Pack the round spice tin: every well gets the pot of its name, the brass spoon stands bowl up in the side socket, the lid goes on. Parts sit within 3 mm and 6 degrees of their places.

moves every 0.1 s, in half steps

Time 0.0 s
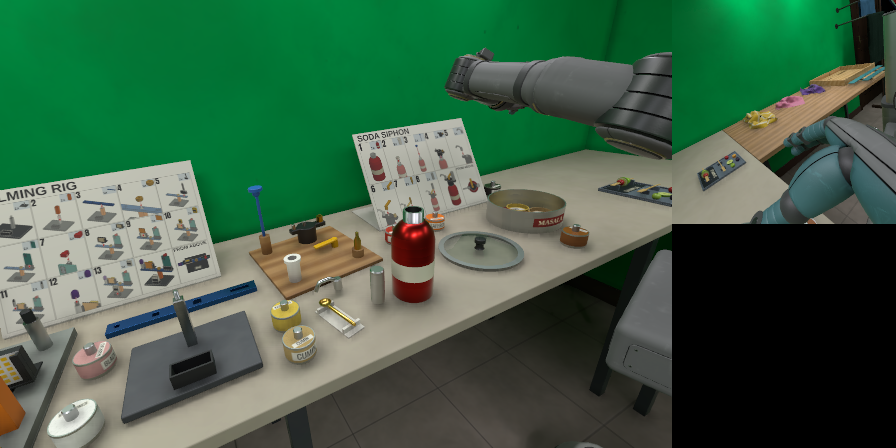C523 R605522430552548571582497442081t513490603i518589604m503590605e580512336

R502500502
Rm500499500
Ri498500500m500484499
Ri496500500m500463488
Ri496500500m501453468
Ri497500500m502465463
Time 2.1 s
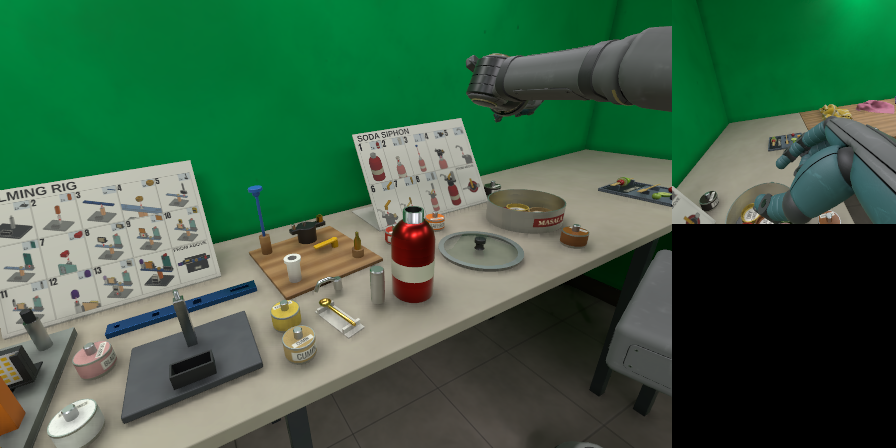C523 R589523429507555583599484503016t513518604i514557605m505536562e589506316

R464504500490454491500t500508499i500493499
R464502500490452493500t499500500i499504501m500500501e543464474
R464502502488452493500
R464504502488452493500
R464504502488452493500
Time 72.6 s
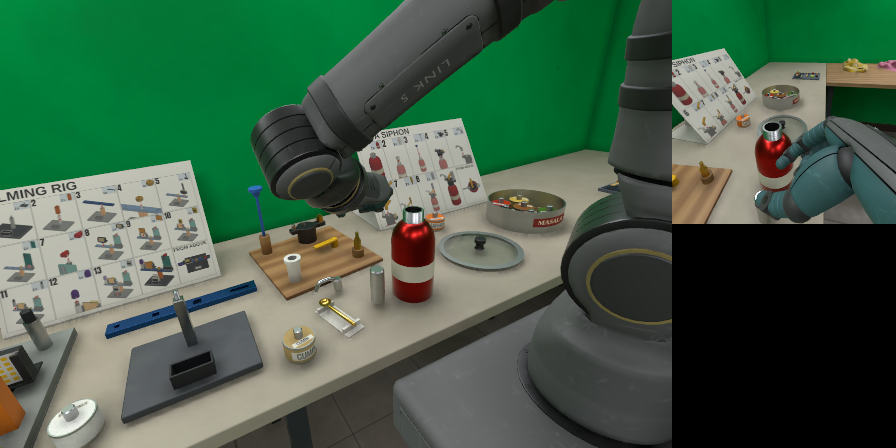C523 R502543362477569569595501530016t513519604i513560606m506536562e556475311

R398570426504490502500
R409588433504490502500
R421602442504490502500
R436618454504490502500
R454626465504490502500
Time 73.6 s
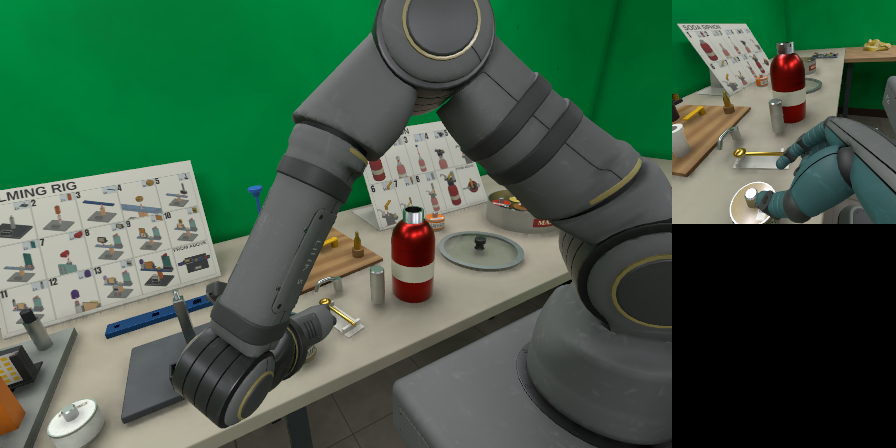C523 R479580346469564570591500541016t513519604i513560606m506536562e516495326

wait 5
R502498504
hold
hold
hold
R495526522
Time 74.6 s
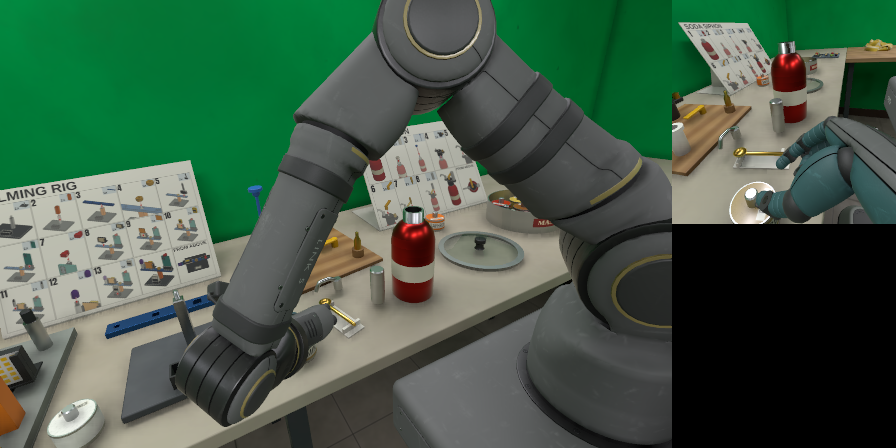C523 R479581346468565569591500542016t513519604i513560606m506536562e516494326

R488550537502502500500t500502500i500498500
R486558543t500504499i500495499
R488546537t500502500i500497500
R493530526t500504500i500495500
R497518516i500496500
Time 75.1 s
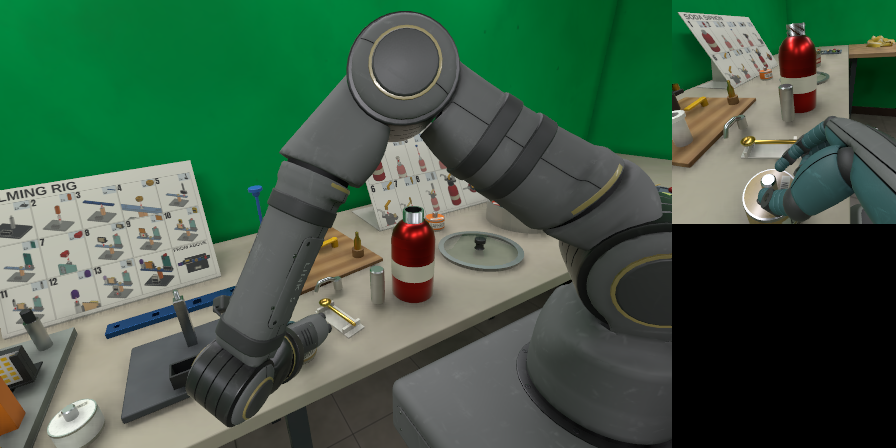C523 R476590353469564570591500541011t513522604i513556606m506536562e511501329

R498508508t499503500i500494500
Rt499503500i500495500
Rt499504500i500495500
Rt500504500i501496500
Rt501502499i501495498
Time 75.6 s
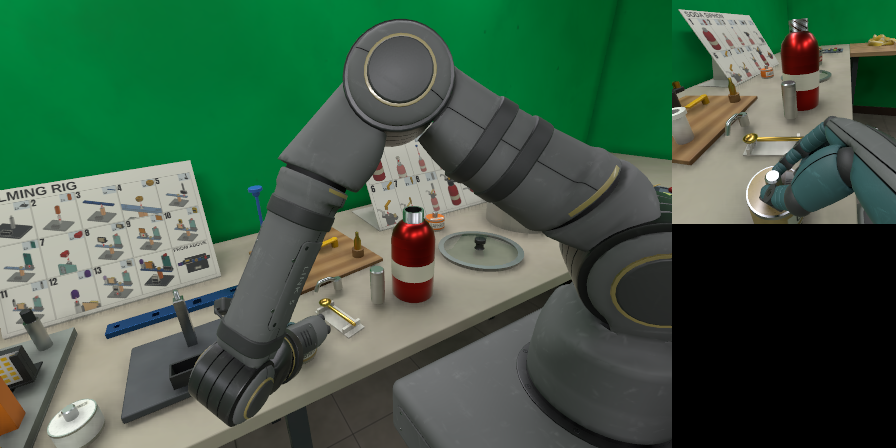C523 R476591354469564570591500541005t513526605i513550606m506536562e511502329

R502500502t501507498i502491497m500500498
Rt501511496i502488495m500500497
R502494502i502490496
R502470502t501512497i502489496m500500497
R504438502500502500500t501511497i501489496
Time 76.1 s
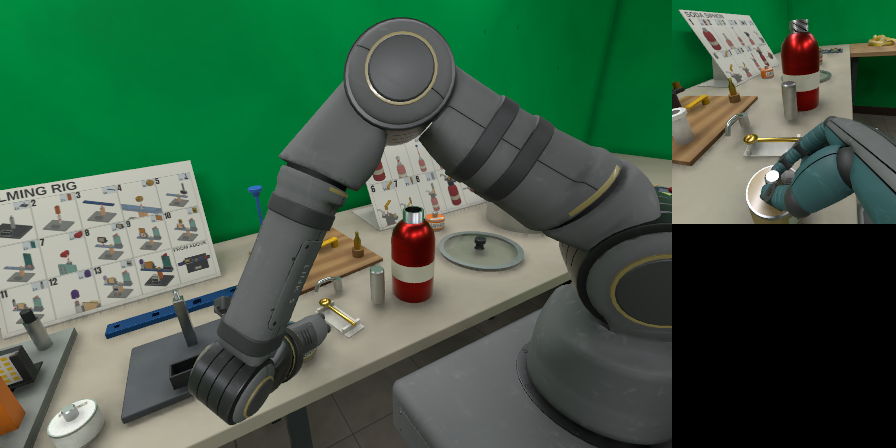C523 R476590354469564570591500541004t513526604i514548605m506536559e512501329

R508404506500506500500m500500497
R513380511500510500500
R523370517500512500500
R535368524500512500500m500500497
R548374535500512500500
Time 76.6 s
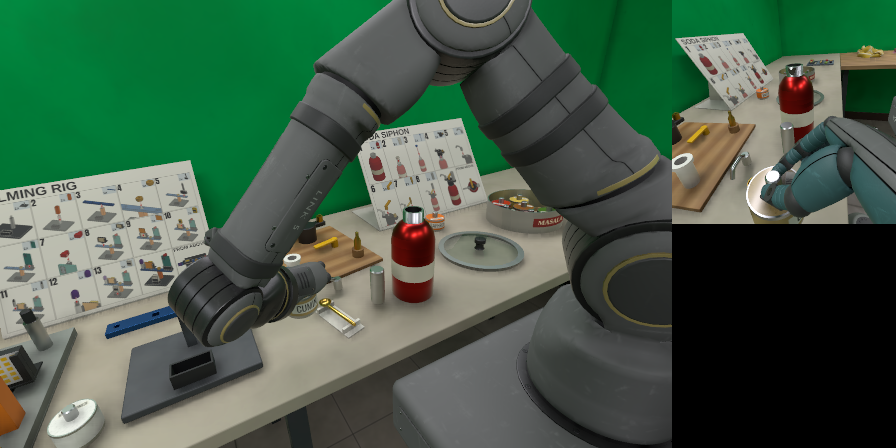C523 R478569356472564572593500536004t513526604i513549605m506536556e525488327

R560380541500514500500
R571392552500514500500
R581402558500514500500m500501499
R591414565502512500500
R598426569502512500500
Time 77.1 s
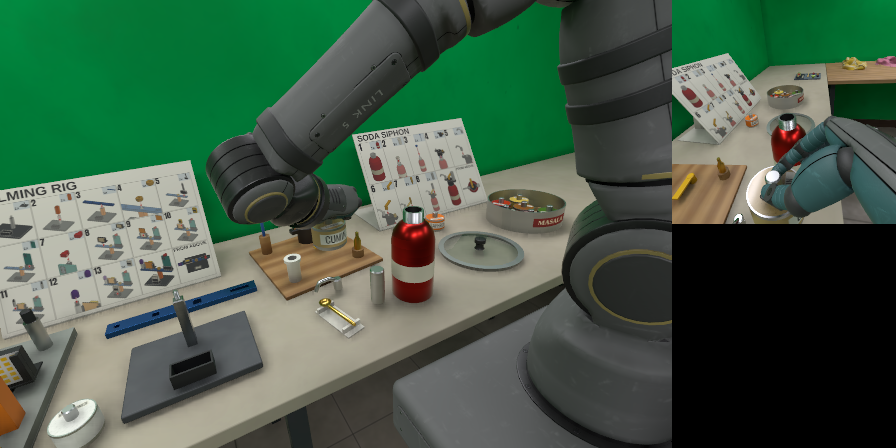C523 R494544367479565574596500527004t513526604i513549605m506537553e546477319

R604438572502512500500
R606448574500514500500
R610458576500514500500
R612466578500514498500
R614472580500512498500
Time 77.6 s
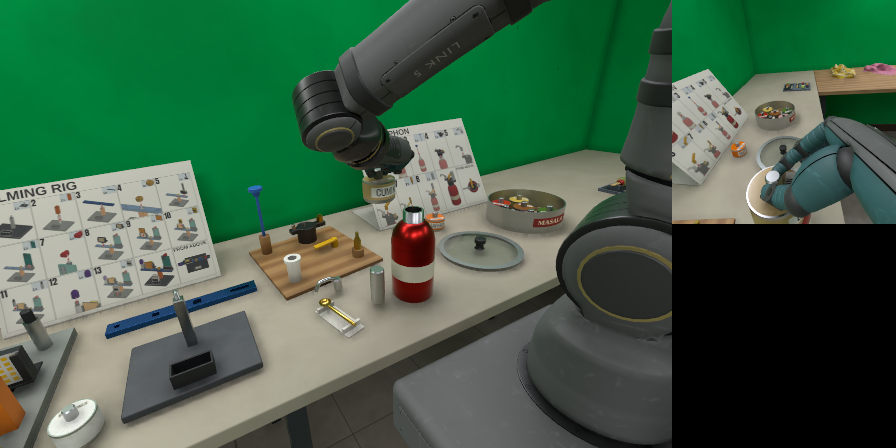C523 R516534382486564575598501518004t513526604i513549605m506538553e561475307

R614478580500512498500
R614484580500512500500
R614488582500512500500
R614492582502512500500
R616496582502512500500
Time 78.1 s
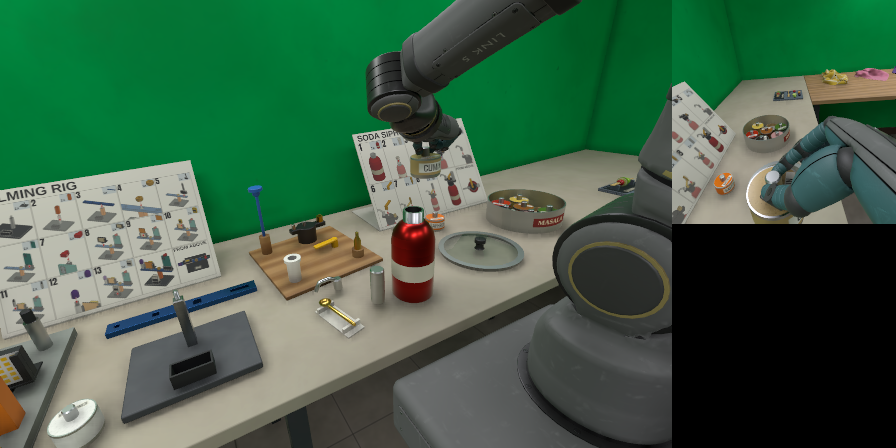C523 R540530399493565576600500509004t513526604i513549605m506538553e565475303

R616498580500514500500
R616500582500514500500
R614500582500512500500
R614500582502512500500
R614500582502512498500
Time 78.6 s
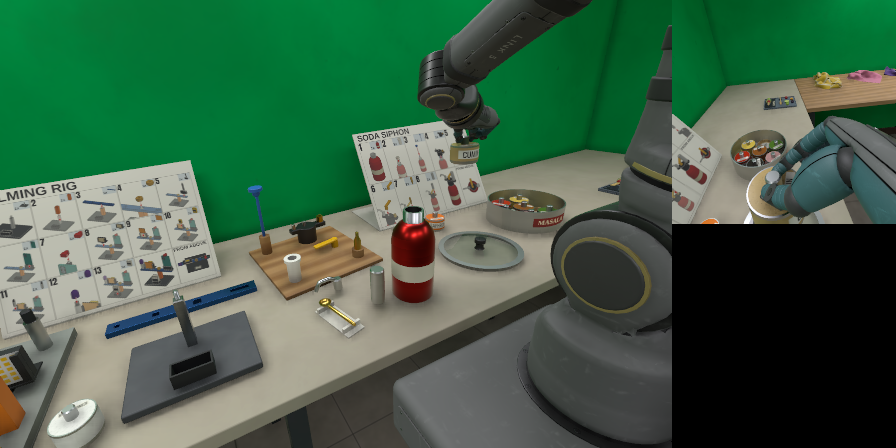C523 R564530415499565576600501500004t513526604i513549605m506538553e563475309

R614500582500512498500
R614500582500512498500
R614500584500512500500
R614502584502512500500
R614504584502512500500
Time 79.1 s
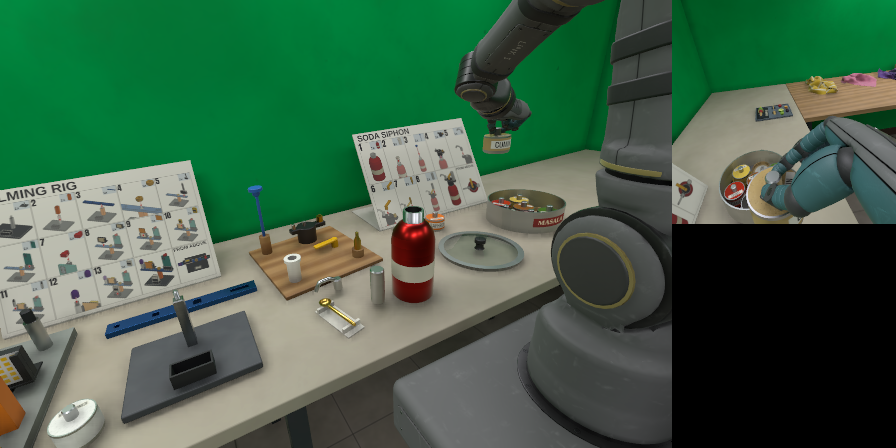C523 R588530432506565576600500492004t513526604i513549605m506538553e560476324

R614508582502512500500t503511497
R614512582500512498500
R614518582500512498500
R612524582500514500500
R608534582502512500500
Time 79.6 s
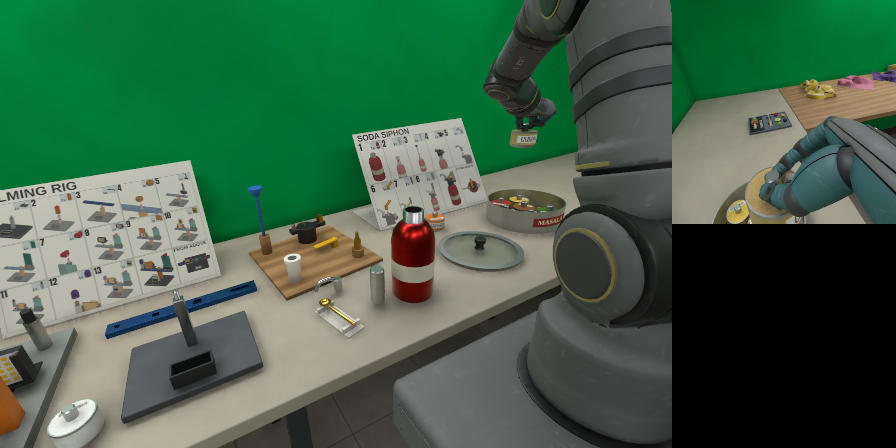C523 R613533449513565575598500482004t514526604i513549605m506538553e562483344

R606546580502512500500
R600560578502512500500
R594574571502512500500
R585590565500512500500
R571606556500512500500
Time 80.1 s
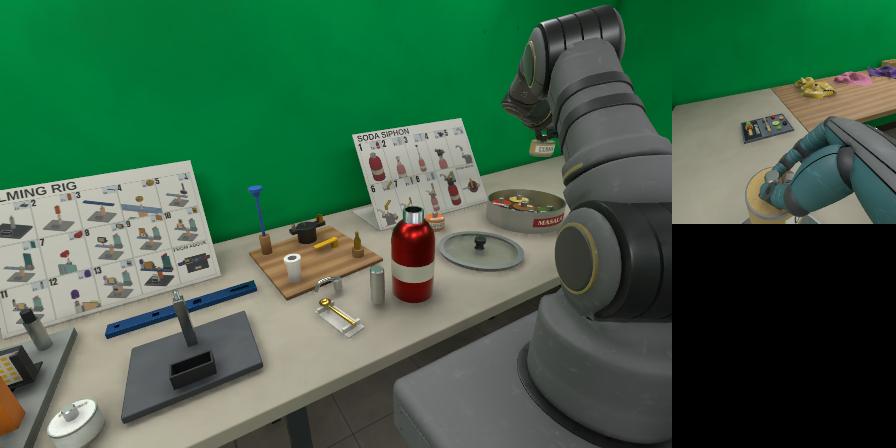C523 R634545464520565573597500474004t514526604i513549605m506538553e572500363

R556620545502512500500t500511497
R540628534502512500500
R523620523502510500500
R513604513502510500500
R506568504
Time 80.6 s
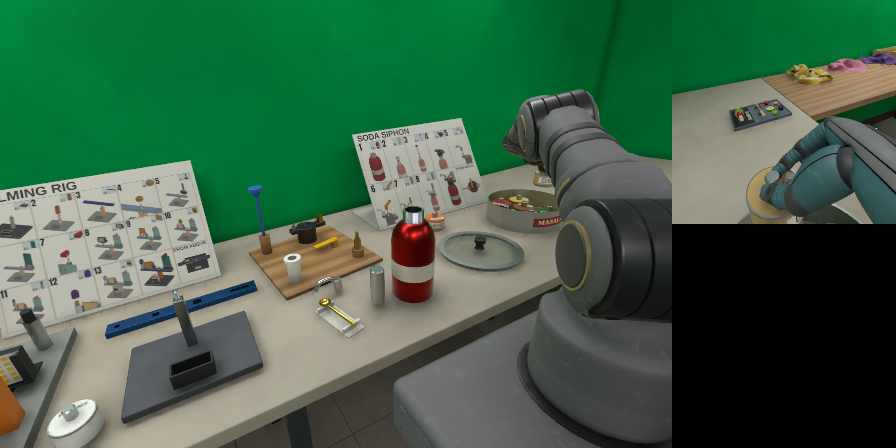C523 R643569471526565572594500466004t513526604i513549605m506538553e578523373

hold
R498510500500500500500
hold
hold
hold
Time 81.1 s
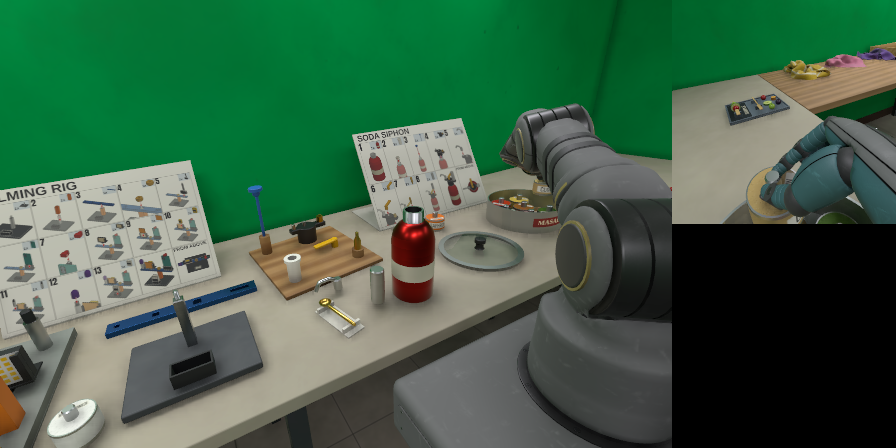C523 R643573471527564572594500465004t513526604i513549605m506538553e578526374

hold
hold
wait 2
R500520496
R500540496
R500562496
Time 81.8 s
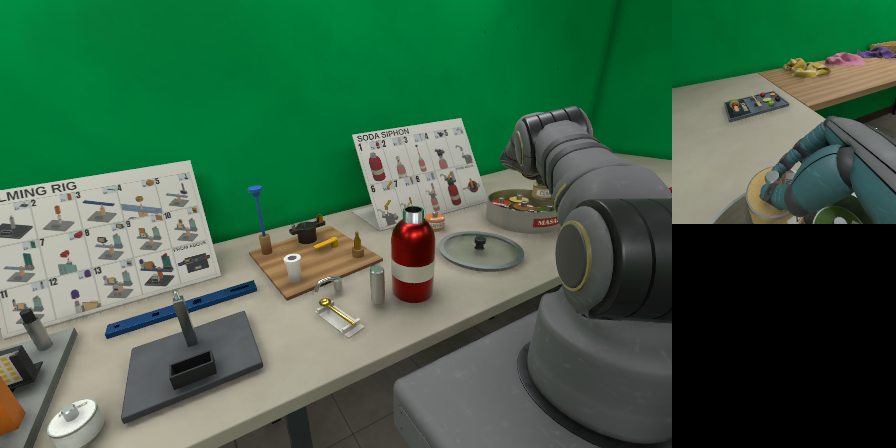C523 R643577470527565572594500465004t513526604i513549605m506538553e578527374

R500568498
R500562498
R498548500
R498534500
R500524500t501509498i501492498
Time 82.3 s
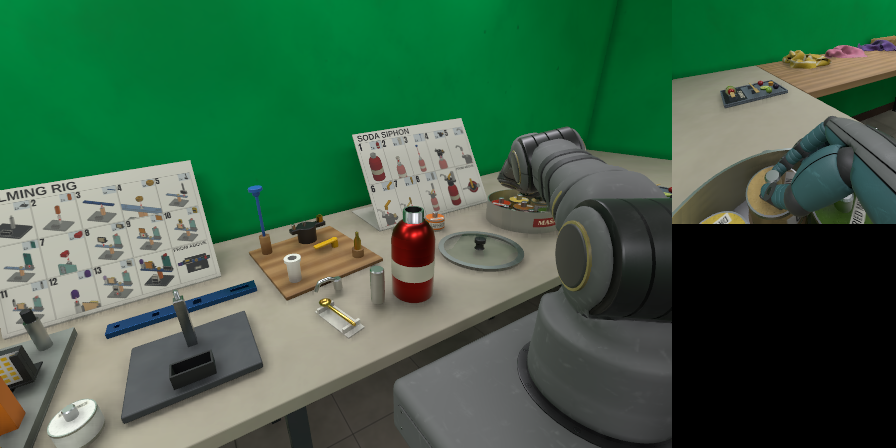C523 R643588470527564572594500465004t513526604i513549605m506538553e578534375

Rt500503499i500497499
R500506500t500499500i500500499
Rt500498500i500501500
Rt500498500i500502500
hold
hold
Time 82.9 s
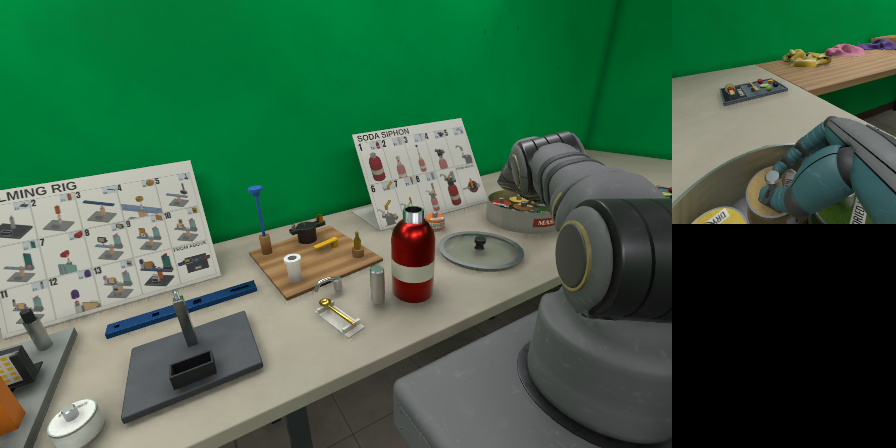C523 R643590470527565572594500465008t513524604i513551605m506537553e579536375

Rt500501500i499502500m500500502
Ri500502500m500498503
Ri500502500m500499506
Rm499500503
Rm499500502
Rm500500502
Rm500500502
Rm500500502
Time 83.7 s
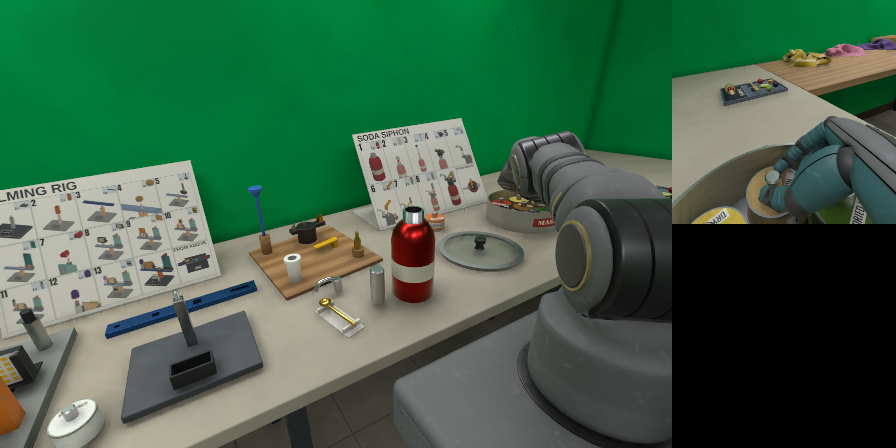C523 R643590470527565572594500465008t513524604i513554605m505536559e579536375

R500482500t500498500i500503500m500500502
R500454500
R494420498496496500500
R482390495490490497500e483408487
R463380488484486497500m500500501e473392479
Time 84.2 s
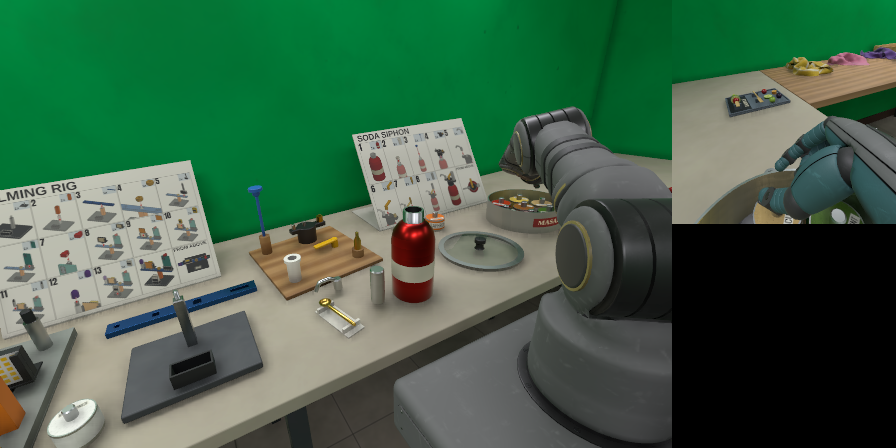C523 R642576470525566570595498468011t513522605i513557605m505536561e578527374

R437384481480484497500e462386470
R411402473478482497500
R392424468478482497500
R378446463478480497500
R370464461478482497500
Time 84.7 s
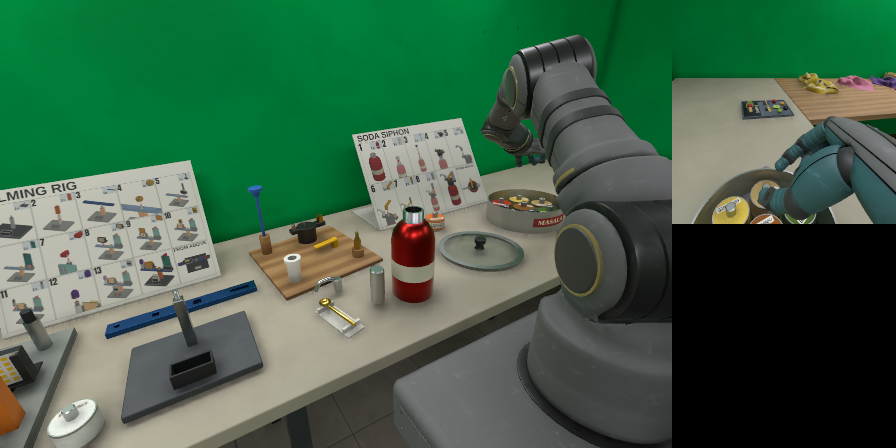C523 R624560465519575564598493480011t513522604i513557605m505536562e568504367

R366478461478482497500
R364490461478482497500
R364496461478482497500
R366498459478482497500
R366498455478480497500
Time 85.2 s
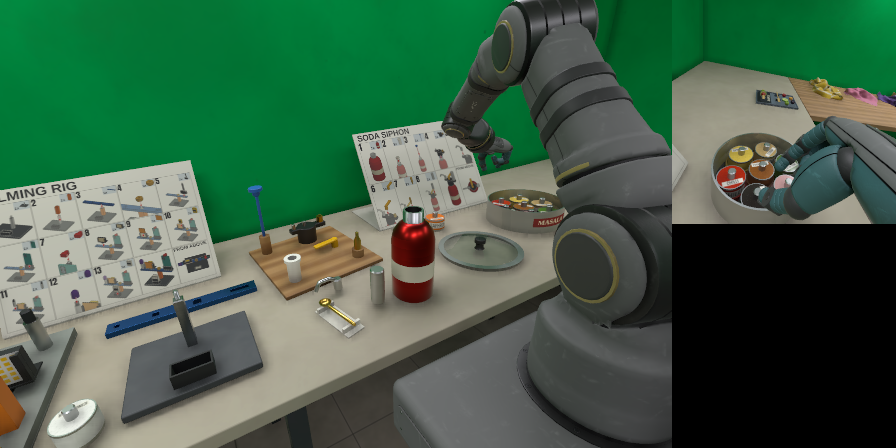C523 R593557455512584552599488496011t513522604i513557605m505536562e558493358

R368498453478480497500
R369498449478482497500e462474462
R371500445478482497500
R373500439478482497500
R375500435478482497500
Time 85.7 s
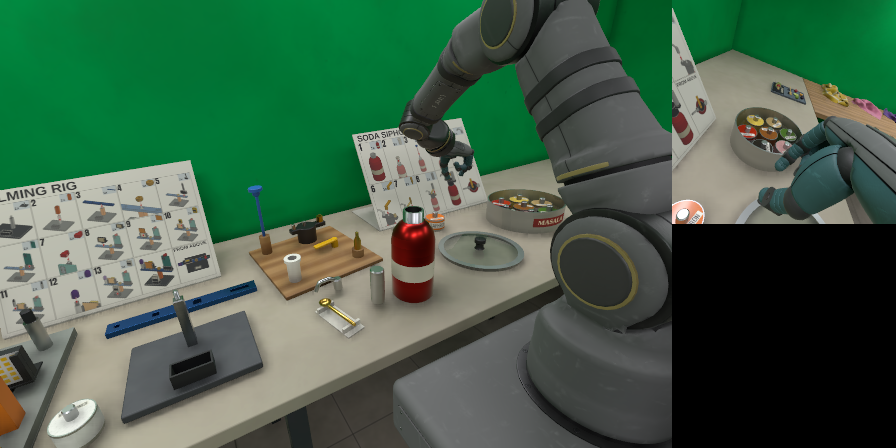C523 R566557443508591541598486512011t513522604i513557605m505536562e551487349

R378498431478482497500
R380498429478482497500
R382498426478482497500
R386500422478482497500
R388500418478480495500
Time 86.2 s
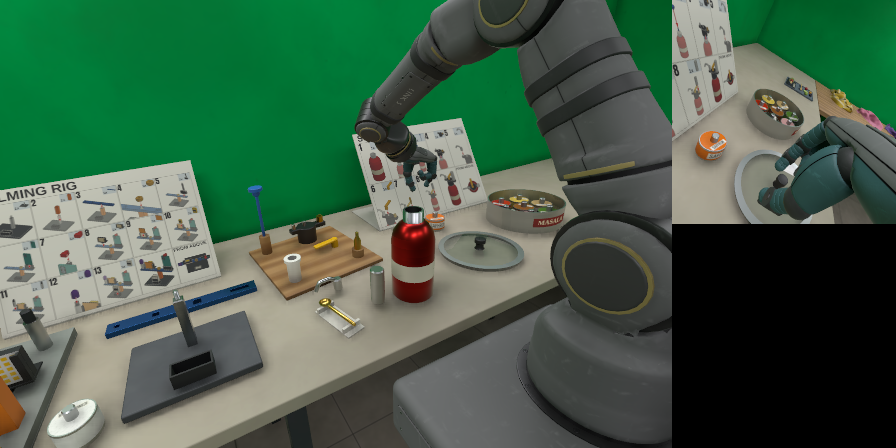C523 R540557427506596527595486527011t513522604i513557605m505536562e547484343

R390500414478480497500
R393498410478482497500
R395500406478482497500
R399500404478482497500
R399502404478482497500
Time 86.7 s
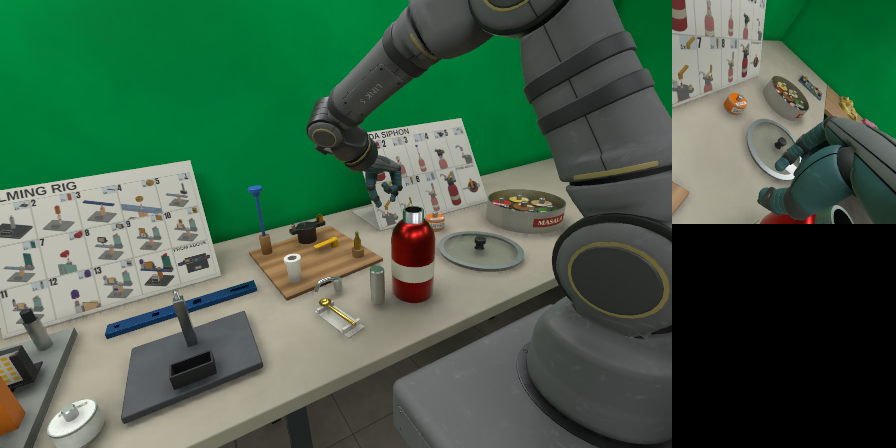C523 R520557409506599515591488540011t513522604i513557605m505536562e543482337

R401506405478482497500
R401512405478482497500
R403526407478482497500
R407540409478482497500
R416564417478480497500
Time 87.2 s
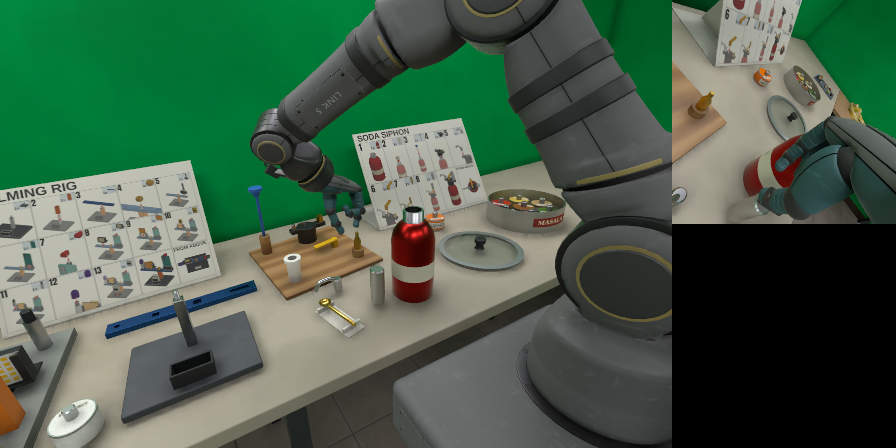C523 R497562387508600499584494555011t513522604i513557605m505536562e537484336

R428586430478480497500
R447600449480482497500
R466600468482486497500
R483580483486490499500
R494548494492494500500
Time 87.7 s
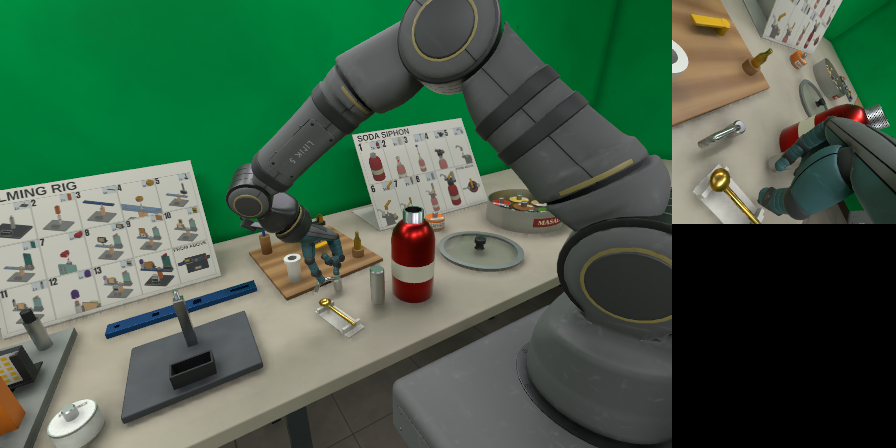C523 R488581378511599487577499564011t513522604i513557605m505536562e527492341

hold
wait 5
R502498502
hold
hold
R502530500500502500500t500501500i500499500e488510501
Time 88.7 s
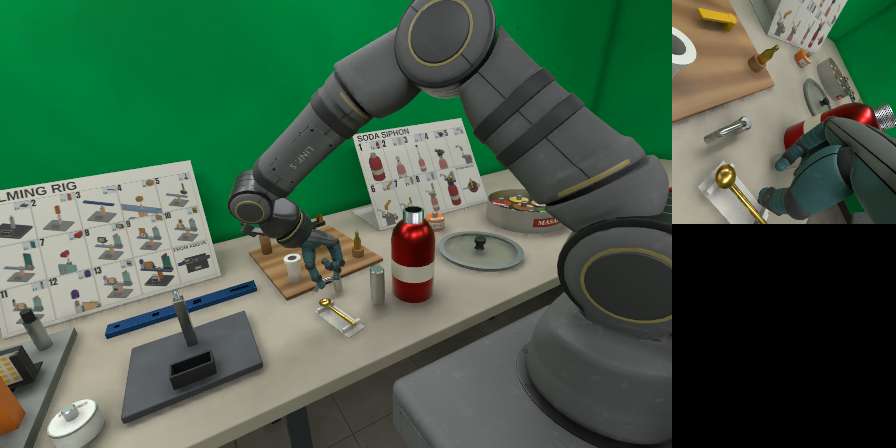C523 R488582378511598487576500564011t513522604i513557605m505536562e527493342

R504560498500504502500t500502500i500497500e477524509
R502574496t500504499i500496499e473532513
R502568498500504500500t500502500i500498500e477530515
R502548498t500502500i500498500e481524511
R502532500t500504499i500495499m500500498
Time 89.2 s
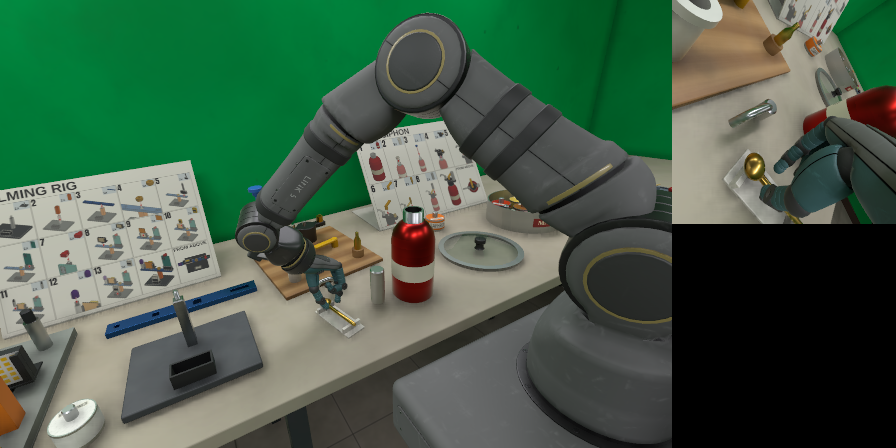C523 R488595377511598487578500563007t513525604i513554605m505536562e522499344

Rt500501500i500499500m500501501
Rt500499500
hold
Rt500501500i500498500
R502500500t500504500i500496500
Ri500496500
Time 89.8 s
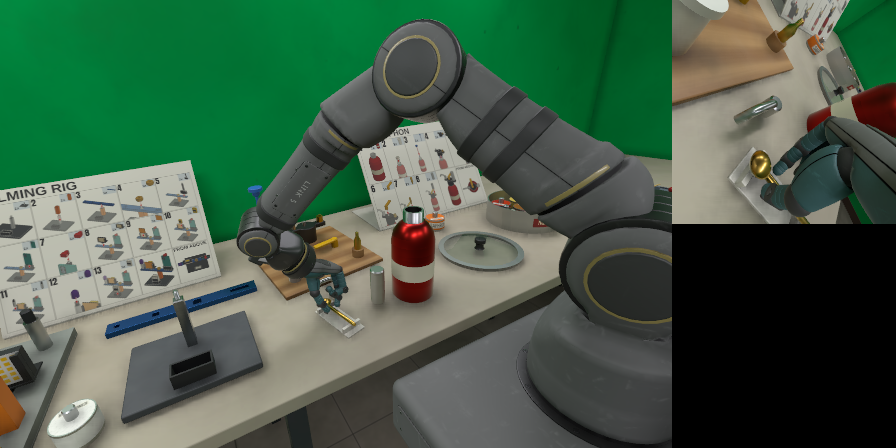C523 R489597377511598487578500562005t513527604i513551605m506537563e521500345

Rt500503500i501496500
R502500502t500503500i501495500
Rt500503500
Rt500499500i500498500
Rt500504499i500496498m500500498
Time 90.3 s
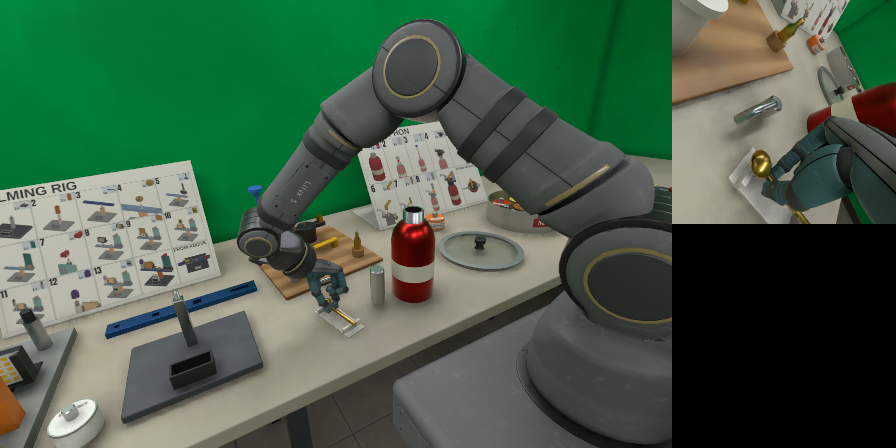C523 R489597377511598487578500562000t513529604i514547606m505537563e521500345

Rt501506498i501495497m500500497
R500500500t501507498i501494498
Rm500500497
hold
Rm500500497
hold
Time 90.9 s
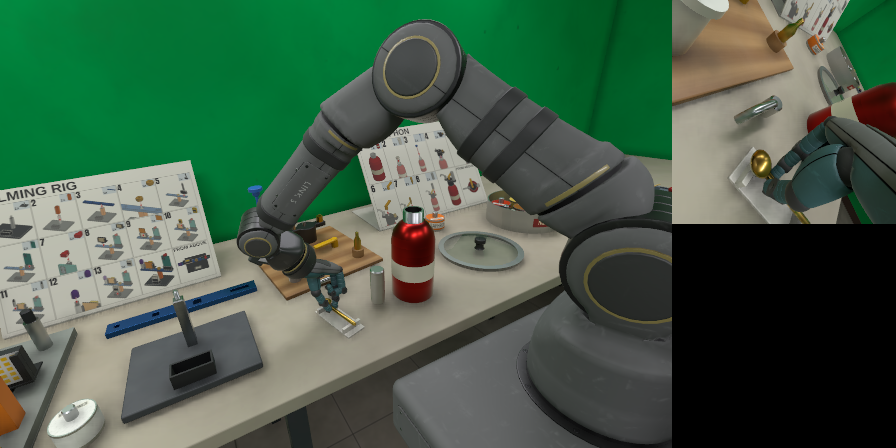C523 R489597377511598487578500562000t513531604i514546605m506537557e521500345

hold
Rm500500498
hold
R502502500
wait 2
R502472500502500502500
R504438500506502504500
R510400505514504509500
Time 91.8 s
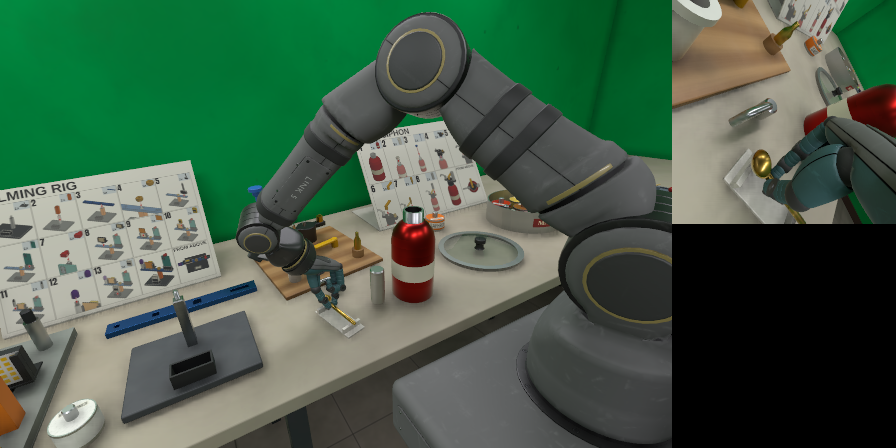C523 R489593377510599488578500562000t513531604i514546605m506537555e523498344

R516376507518504509500
R525366511521504511500
R535364516521506511500
R547368523523506511500
R559374529524506509500
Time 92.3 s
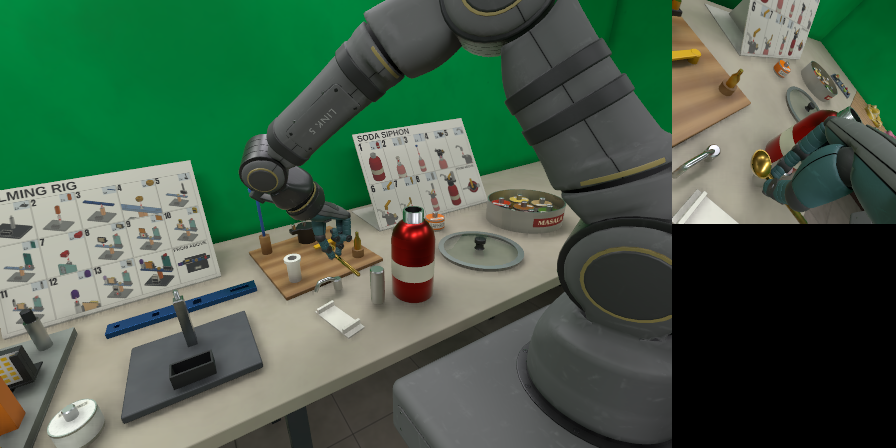C523 R494567380502600502580497559000t513531604i514546605m506537555e536483333

R570382538524506509500
R580390544521506511500
R589400549521506511500
R597410553521506511500
R605424558524506509500
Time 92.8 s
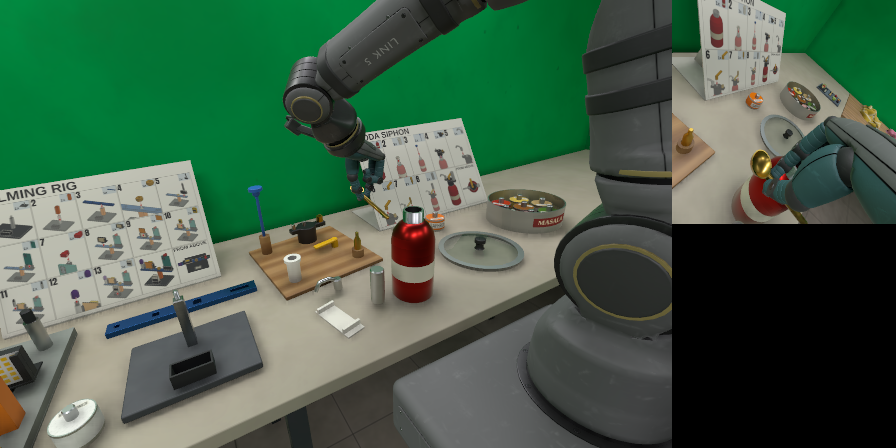C523 R510544390494598519583495555000t513531604i514546605m506537555e552476320

R611434560524506509500
R615444562523506511500
R617452564523506511500
R621460567523506511500
R620468569523506511500
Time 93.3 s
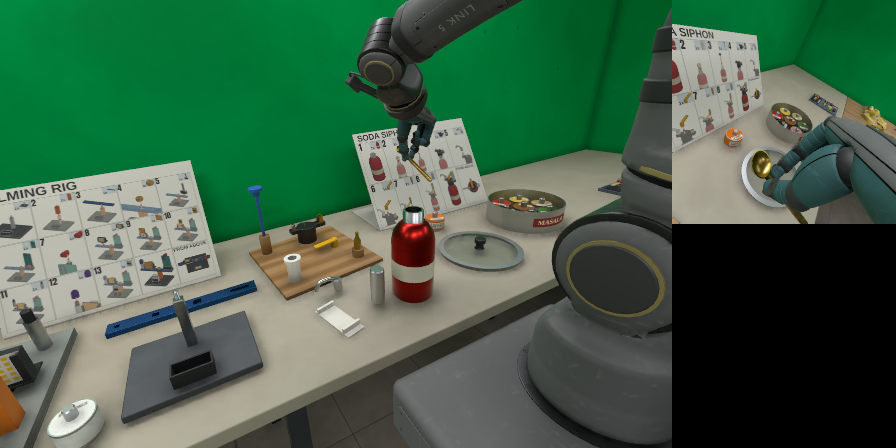C523 R533532403487593535586493551000t513531604i514546605m506537555e562475309

R622474569523506511500
R622480569523506511500
R624486569524506509500
R624490569524506509500
R624494571523506511500
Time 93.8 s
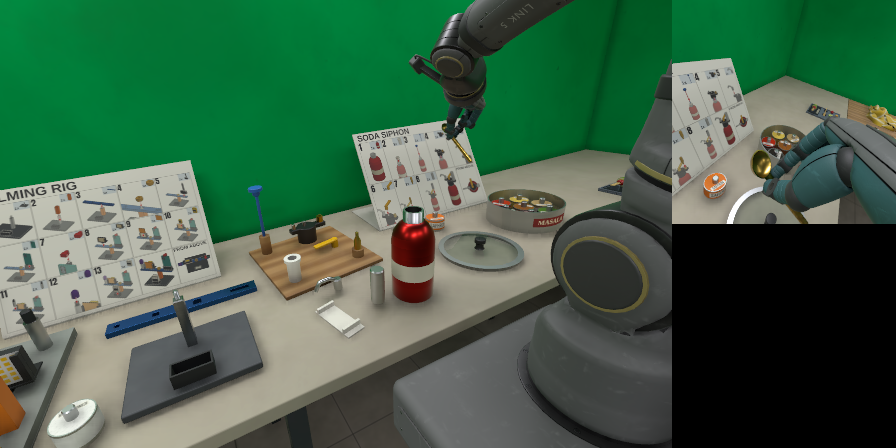C523 R556528416482585549588492546000t513531604i514546605m506537555e565475306

R624498571523506511500
R626500571523506511500
R626502571523506511500
R624504571523506511500
R624504571523506511500
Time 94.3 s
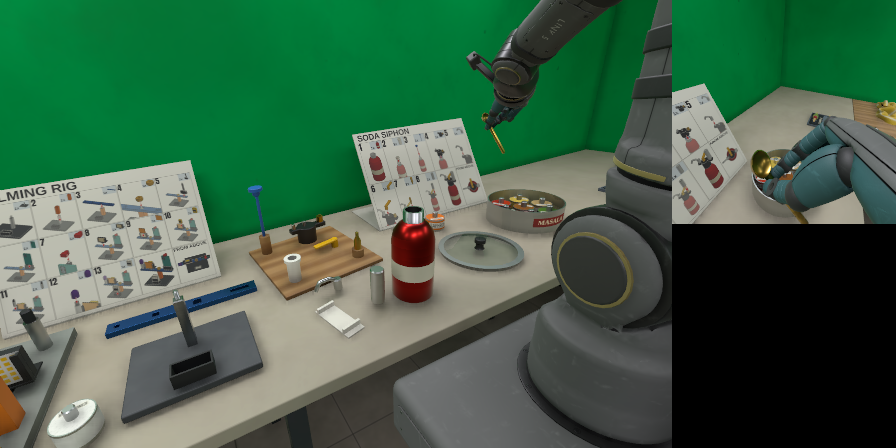C523 R585527433477573564591493541000t513531604i514546605m506537555e563475316

R618504569523504511500
R615504566522504509500
R614506568522506509500
R620510569523506511500
R624516571523506513500
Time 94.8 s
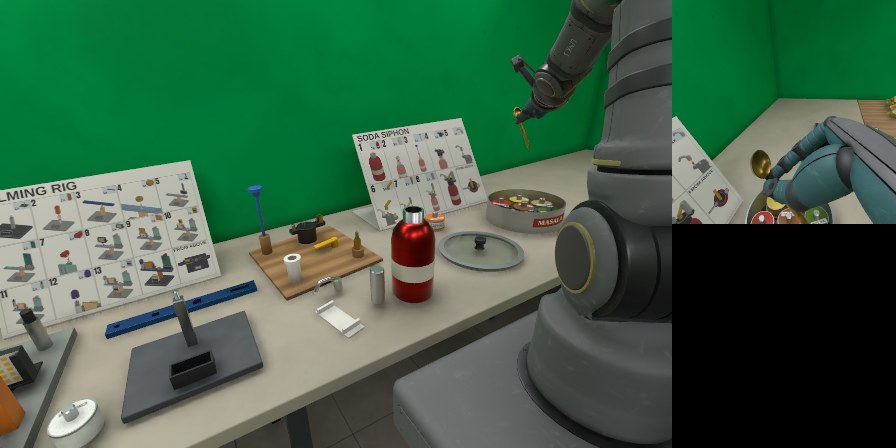C523 R609528447475561575593493536000t513531604i514546605m506537555e568478333

R626522571525506513500e588550573
R622532571525506513500
R620542569525506513500
R615556566523506513500
R609570564523506513500
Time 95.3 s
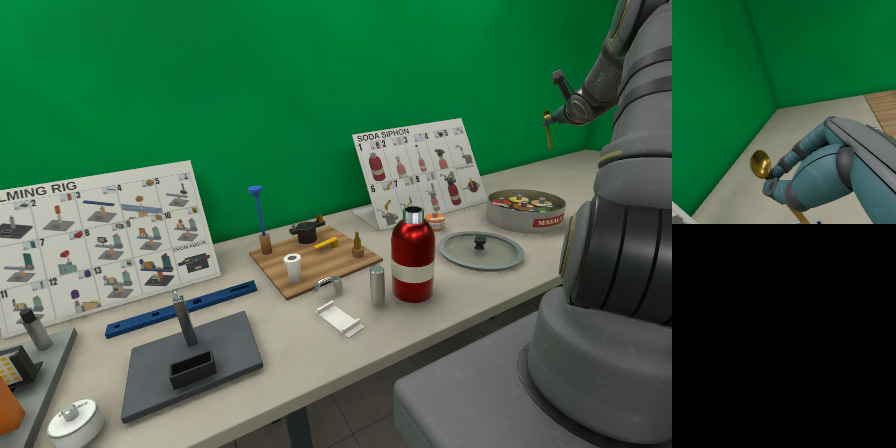C523 R632534460474546585595495532000t513531604i514546605m506537555e586491347

R597588557523506513500
R585602551525506511500e561622563
R568618542525506511500
R552628533525506511500
R535628524521506511500e528626536
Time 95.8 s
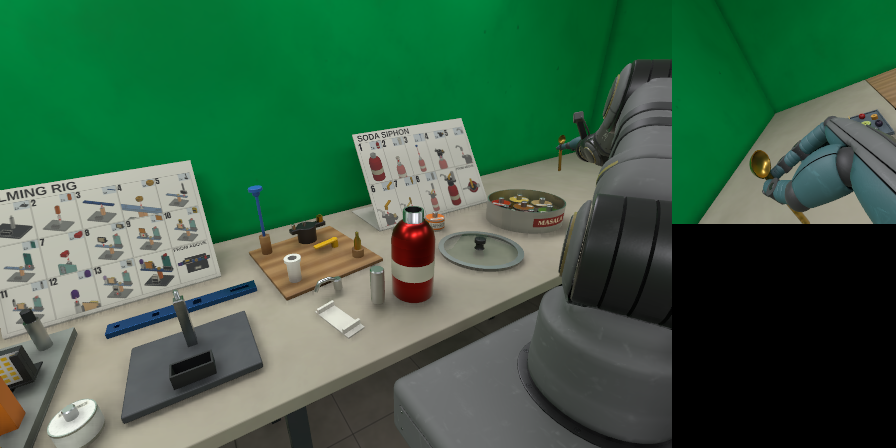C523 R652555471474528592596498528000t513531604i514546605m506537555e599515360

R517616515519506511500e519610525
R508582506
R502546502
R500518500504502502500
hold
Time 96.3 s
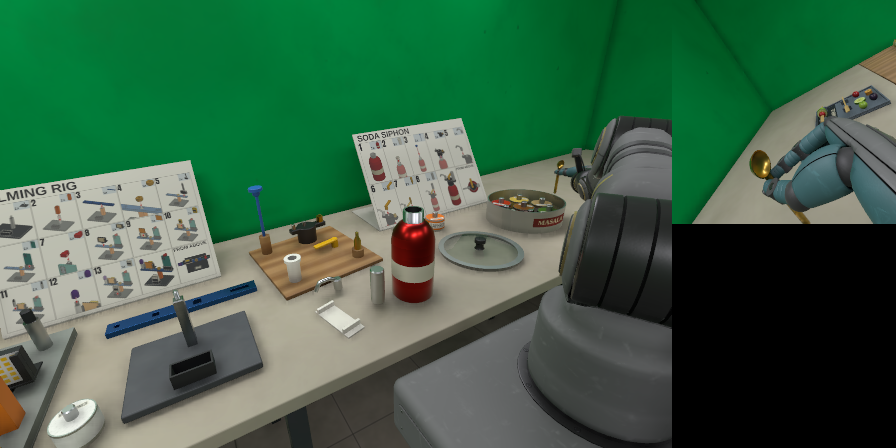C523 R654571473475518595597500525000t513531604i514546605m506537555e601530363

hold
R498498500500500500500
R498500500
R496502494
R495508490
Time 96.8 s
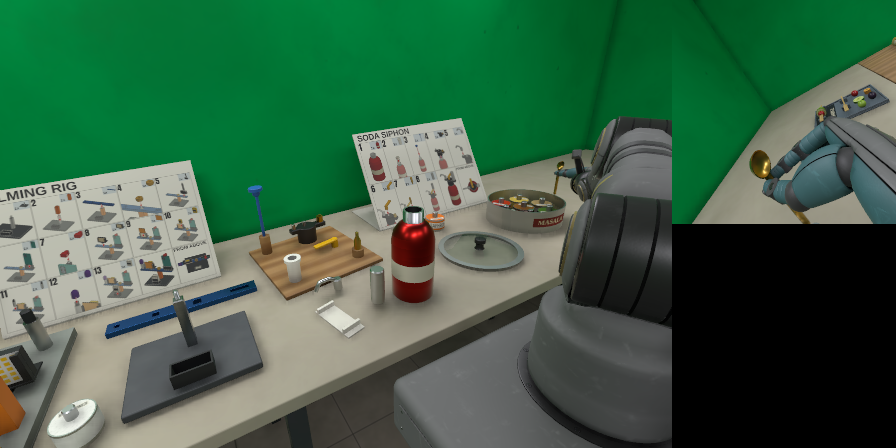C523 R654571473475518595597501525000t513531604i514546605m506537555e601530363

R496510492
R498512496
R500512502
R502510506
R500512504
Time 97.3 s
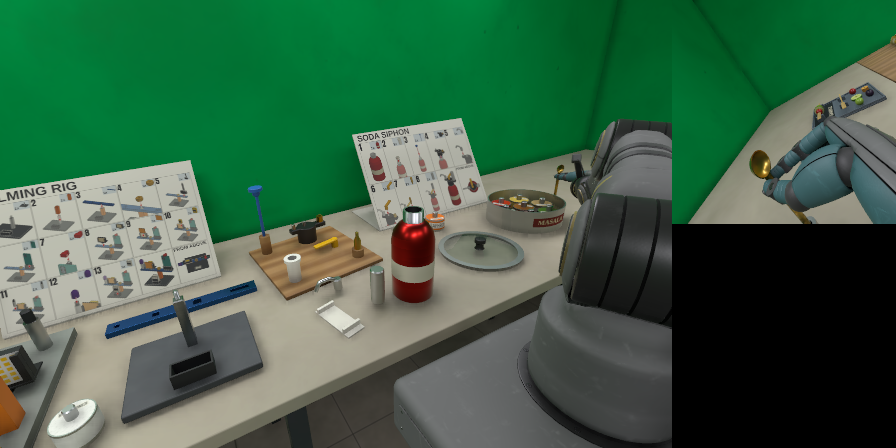C523 R654574472475518595597501525000t513531604i514546605m506537555e601531363

R498512502
R498508500
hold
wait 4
R498498500
hold
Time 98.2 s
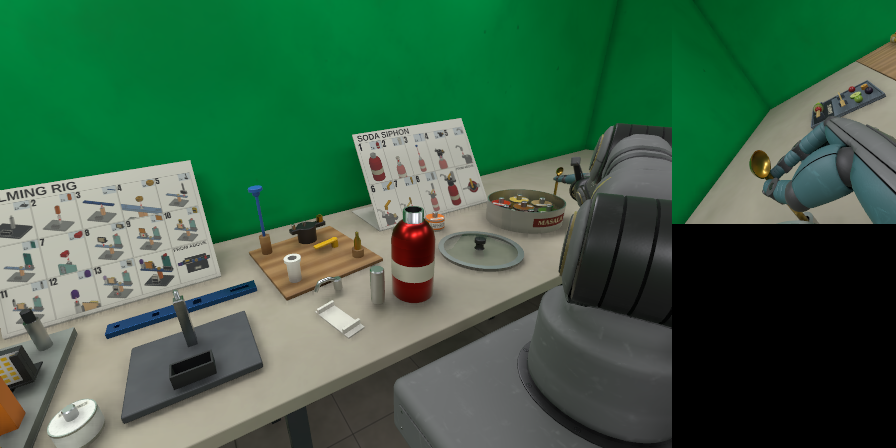C523 R654575472475518595597501525000t513531604i514546605m506537555e601533364

hold
R498516500
R498534500
R498546500
R498546500
